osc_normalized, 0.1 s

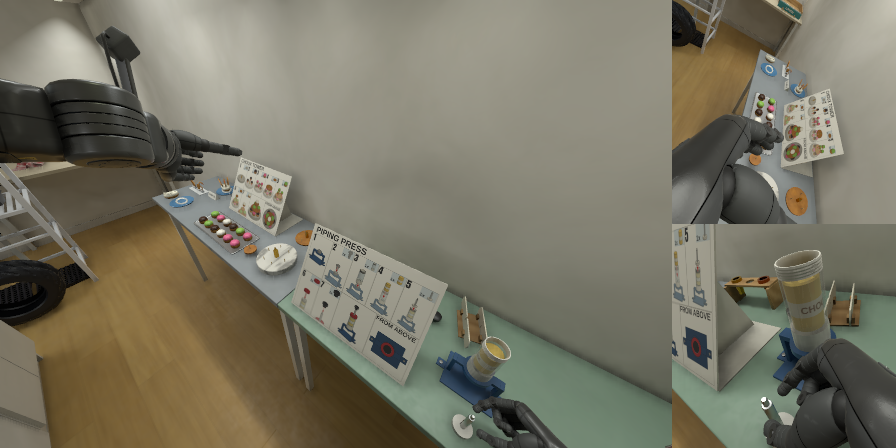R 251 -282 75, 16 75 -64, 98 -21 0, 15, tips 15 25 124, 16 68 126, 7 44 74, -10 40 66, -22 39 60. L 492 301 543, 83 -37 -43, -29 -93 23, 96, tips 15 12 123, 21 -106 124, 4 -106 125, -13 -107 122, -28 -104 102. Base. Head 6 36. Camera 76 10 694, 81 9 -58, 11 -99 0

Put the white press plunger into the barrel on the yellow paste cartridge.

[0.005, 0.019, -0.013, 0.000, 0.000, 0.000, 0.77, 0.001, 0.013, 0.003, 0.000, -0.019, 0.000, 0.000, 0.000, 0.000, 0.000, 0.000, 0.000, 0.000, 0.000, 0.000, 0.000, 0.000, 0.000, 0.000, 0.000, 0.000, -1.00, 0.000, 0.000, 0.000, 0.000, 0.000, 0.000, 0.000, 0.000, 0.000, 0.000, 0.000, 0.000, 0.000, 0.000, 0.000, 0.000, 0.000, 0.000, 0.000, 0.000]
